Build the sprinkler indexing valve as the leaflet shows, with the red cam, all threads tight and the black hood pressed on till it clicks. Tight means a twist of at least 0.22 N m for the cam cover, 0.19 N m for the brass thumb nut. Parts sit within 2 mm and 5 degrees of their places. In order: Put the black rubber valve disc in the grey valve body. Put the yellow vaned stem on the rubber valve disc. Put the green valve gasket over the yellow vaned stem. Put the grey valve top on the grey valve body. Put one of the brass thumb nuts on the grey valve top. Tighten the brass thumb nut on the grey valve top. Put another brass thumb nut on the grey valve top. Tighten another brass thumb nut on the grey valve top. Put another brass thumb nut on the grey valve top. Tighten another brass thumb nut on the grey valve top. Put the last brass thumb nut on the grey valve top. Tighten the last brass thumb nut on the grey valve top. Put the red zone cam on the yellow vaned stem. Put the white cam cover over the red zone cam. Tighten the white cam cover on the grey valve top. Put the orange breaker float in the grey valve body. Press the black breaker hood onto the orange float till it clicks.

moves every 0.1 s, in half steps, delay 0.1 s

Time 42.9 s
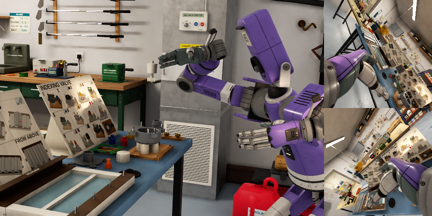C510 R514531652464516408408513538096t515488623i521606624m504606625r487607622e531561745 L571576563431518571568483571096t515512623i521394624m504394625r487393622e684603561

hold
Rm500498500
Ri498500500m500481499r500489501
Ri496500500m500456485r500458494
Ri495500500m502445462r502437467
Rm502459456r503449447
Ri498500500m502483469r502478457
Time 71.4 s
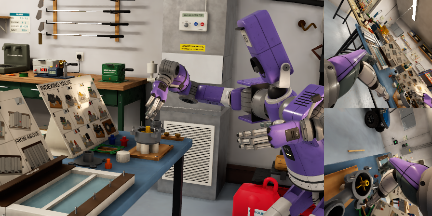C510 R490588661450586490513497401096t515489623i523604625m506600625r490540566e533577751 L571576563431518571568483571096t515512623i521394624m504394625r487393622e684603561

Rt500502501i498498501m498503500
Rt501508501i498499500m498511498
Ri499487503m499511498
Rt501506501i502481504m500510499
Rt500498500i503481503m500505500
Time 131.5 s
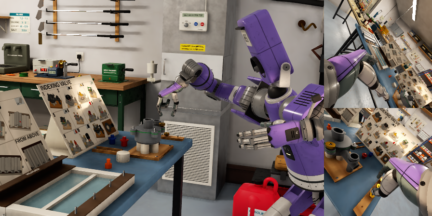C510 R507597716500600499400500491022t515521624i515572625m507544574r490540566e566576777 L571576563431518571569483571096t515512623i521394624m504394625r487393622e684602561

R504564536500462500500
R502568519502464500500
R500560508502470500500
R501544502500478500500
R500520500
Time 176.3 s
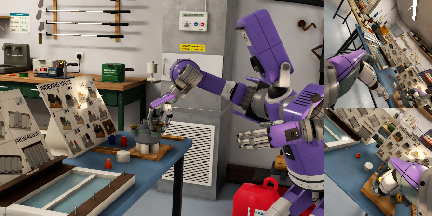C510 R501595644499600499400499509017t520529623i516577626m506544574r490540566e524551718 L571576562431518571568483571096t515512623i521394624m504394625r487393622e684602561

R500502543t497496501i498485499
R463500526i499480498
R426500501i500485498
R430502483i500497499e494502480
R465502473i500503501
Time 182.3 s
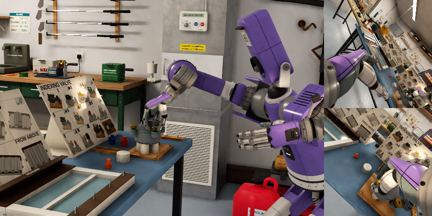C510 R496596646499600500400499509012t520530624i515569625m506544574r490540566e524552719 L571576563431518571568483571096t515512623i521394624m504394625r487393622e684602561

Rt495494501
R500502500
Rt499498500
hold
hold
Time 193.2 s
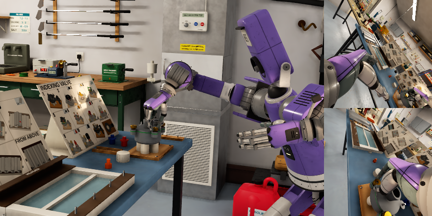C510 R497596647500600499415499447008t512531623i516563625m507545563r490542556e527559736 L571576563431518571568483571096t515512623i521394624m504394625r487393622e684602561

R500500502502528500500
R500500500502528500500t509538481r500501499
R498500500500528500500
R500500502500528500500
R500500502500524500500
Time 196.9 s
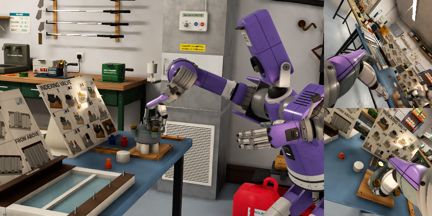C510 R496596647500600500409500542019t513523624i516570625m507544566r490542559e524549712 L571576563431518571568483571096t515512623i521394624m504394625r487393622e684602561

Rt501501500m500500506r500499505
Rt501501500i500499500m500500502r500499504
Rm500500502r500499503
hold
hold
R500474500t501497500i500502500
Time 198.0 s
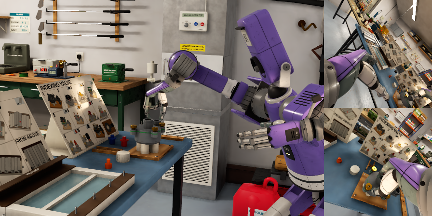C510 R496584651500600500408500540021t515521624i515572626m507543574r490540566e527544716 L571576562431518571568483571096t515512623i521394624m504394625r487393622e684602561

R485514603500490500500e520530606
R485520603500490500500e527534603
R486522602500490498500
R485520603500490498500
R485522603500490500500
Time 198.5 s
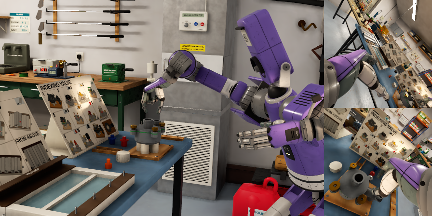C510 R492585677500600500405500531021t515521624i515572626m507543574r490540566e533551742 L571576563431518571569483571096t515512623i521394624m504394625r487393622e684602561

R486522602500490500500
R485522603500490500500
R485520603502490500500
R485522603502490500500
R486524600500490500500
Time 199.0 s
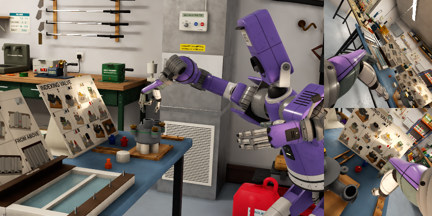C510 R488591704500600500402500522021t515521624i515572626m507543574r490540566e546564764 L571576563431518571568483571096t515512623i521394624m504394625r487393622e684602561

R487536598500490500500
R488550585500490500500
R491568562500492500500
R495576538500492500500
R498568516500494500500
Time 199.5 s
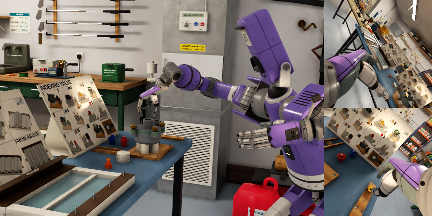C510 R485602727500600500401500513021t515521624i515572626m507543574r490540566e561575775 L571576563431518571568483571096t515512623i521394624m504394625r487393622e684602561

R499552504500496500500
R500530498
R500510498500498500500
hold
hold
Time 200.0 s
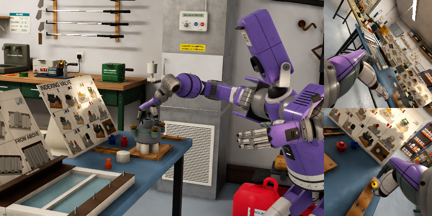C510 R485614729500600500400500509021t515521624i515572626m507543574r490540566e565577777 L571576563431518571568483571096t515512623i521394624m504394625r487393622e684602561

R500514500
R500526500
R500528500
R500522500500500502500
hold
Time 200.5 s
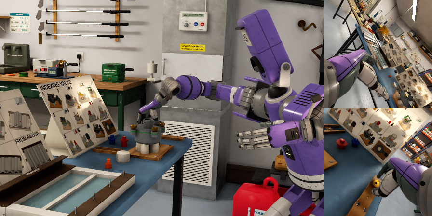C510 R485618729501600500400501509021t515521624i515572626m507543574r490540566e565577777 L571576563431518571568483571096t515512623i521394624m504394625r487393622e684602561

hold
R500500500
hold
Rt500503500i500497500
Rt500508500i500491500
Rt500504500i500495500
Rt500506499i500494499m500500499r500500499
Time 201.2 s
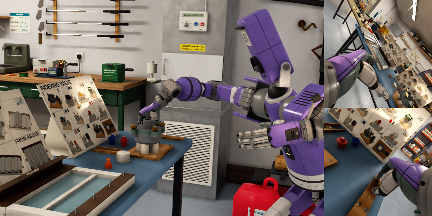C510 R485619729500600500400500509014t515526624i515567626m507543574r490540566e566578777 L571576563431518571568483571096t515512623i521394624m504394625r487393622e684602561

Rt500501500i500497500m499500501r500500501
Rt500503500i500495500
Rt500501500i500497499
Rt501506499i501494498m500500498r500500497
Rt501507498i501493497m500500497
Rt501509498i501492498
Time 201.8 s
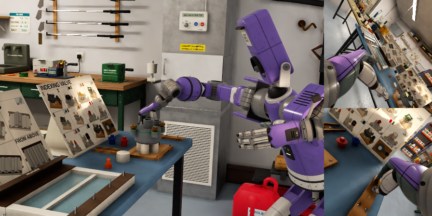C510 R485619729500600500400500509011t515527624i515563625m506543574r490540566e566578777 L571576563431518571568483571096t515512623i521394624m504394625r487393622e684602561

Rm500500497r500500497
Rm500500497
Rm500500497r500500497
R500496500t500508498m500500497r500501497
R500476498
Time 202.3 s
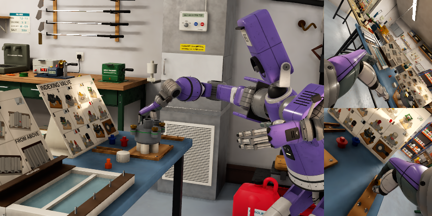C510 R485619729500600500400500509010t515528624i515563625m506543569r490540561e566578777 L571576563431518571568483571096t515512623i521394624m504394625r487393622e684602561

R500454492500494500500m500500497r500501497
R499448471500482500500
R497454446500470500500m500500497r500501498
R496462429502464500500
R497466427500462500500
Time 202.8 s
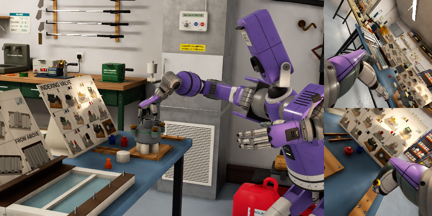C510 R485609723500600500400500497010t515529624i515563625m506543565r490542557e562576776 L571576563431518571568483571096t515512623i521394624m504394625r487393622e684602561

R497466427500462500500m500501499r500501499
R496466429500462500500
R496468429500462500500
R496468429500462500500
R497466427500462500500
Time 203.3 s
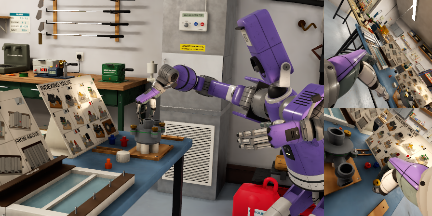C510 R484601704499600500407500464010t515529624i515563625m506544563r490543555e553571770 L571576563431518571568483571096t515512623i521394624m504394625r487393622e684602561

R496466429498464500500
R494468429498464500500e464470463
R494470429500462500500e464470461
R496470429500464500500
R498478432500464500500
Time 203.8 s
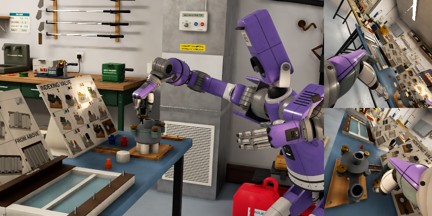C510 R483592685500600500425500434010t515529624i515563625m506544563r490543555e542565760 L571576563431518571568483571096t515512623i521394624m504394625r487393622e684602561

R498496450500470500500
R499514471500478500500
R499516487
hold
R500500500498500500500
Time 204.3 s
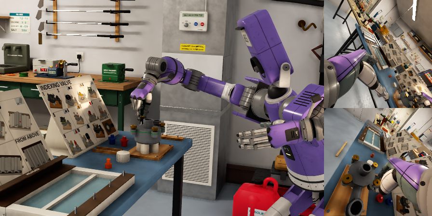C510 R482591674500600501442500419010t515529624i515563625m506544563r490543555e536563753 L571576563431518571568483571096t515512623i521394624m504394625r487393622e684602561

hold
hold
hold
R500502500
R500504500
R500508502
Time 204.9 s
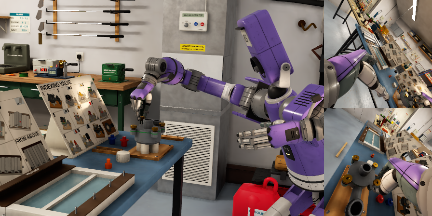C510 R482592674500600500442500419010t515529624i515563625m506544563r490543555e536563753 L571576563431518571568483571096t515512623i521394624m504394625r487393622e684602561

R500510502
R500512500
R500512498
R500512500
hold
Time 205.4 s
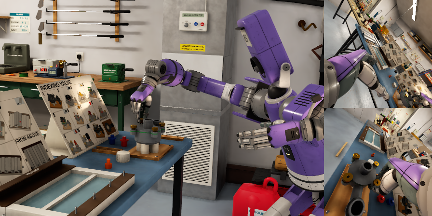C510 R482594674500600500442500419010t515529624i515563625m506544563r490543555e536564753 L571576563431518571568483571096t515512623i521394624m504394625r487393622e684602561

hold
hold
R500502500500538500500
R500502500500578500500
R500502500500596502500e494476484
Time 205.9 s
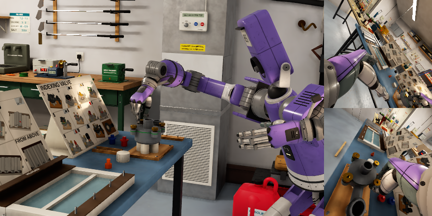C510 R482595674500600500435500424010t515529624i515563625m506544563r490543555e536564754 L571576563431518571568483571096t515512623i521394624m504394625r487393622e684602561

R500500500500598500500
R500500500500596500500
R500502500500590500500
R500500500501558502500
R500500500502522500500
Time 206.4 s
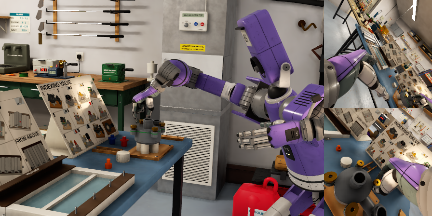C510 R482595674500600500400500499010t514529624i515563625m506544563r490543555e532558745 L571576563431518571568483571096t515512623i521394624m504394625r487393622e684602561

R500500500500504500500
Rt503508498m500501499
hold
Rt502506499i501494499
Rt500502500i500498500m500499501
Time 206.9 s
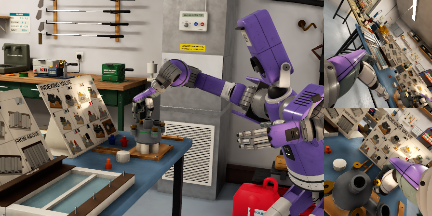C510 R482595674499600500400499509011t515529624i515563625m506545563r490543555e531558743 L571576563431518571568483571096t515512623i521394624m504394625r487393622e684602561

Rt499499500i500501500
Rt499499500
Rt500498500i500502500
Rt500498500i500502500
Rt500497500i500503500
Rt500498500i500503500m500500502r500499503
Ri500503500m500500506r500497506
Rt501499500m500499507r500497507
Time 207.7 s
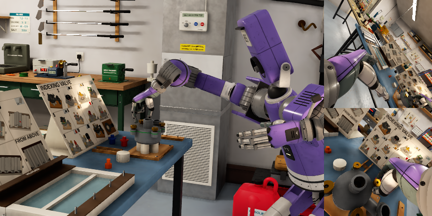C510 R482595674499600500400499509017t514524624i515568626m506544565r490543557e531558743 L571576563431518571568483571096t515512623i521394624m504394625r487393622e684602561

Rm500499506r500498506
Rm500500505r500500504
Rm500500502r500500503
Rm500500502
hold
R500500498
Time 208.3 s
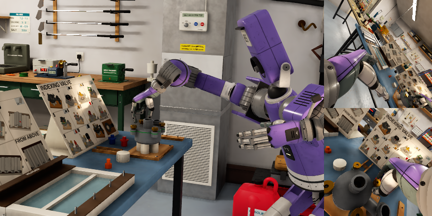C510 R482595674499600500400499509018t515524624i515570626m506543573r490540566e531558743 L571576563431518571568483571096t515512623i521394624m504394625r487393622e684602561

R500500490m500501501
R502500482
R520500484
R537500492e505488503
R533498508e510494517
